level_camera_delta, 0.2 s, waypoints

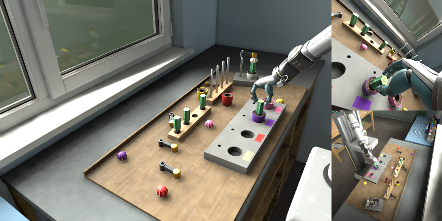R 324 497 864, 0 100 0, -64 0 77, 30, tips 13 19 105, 20 61 105, 5 62 105. Base. Camera 615, -3 52 86, 100 5 0

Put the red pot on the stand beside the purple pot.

R492475519500500500512t500491500i500508500m500508500 B500500500
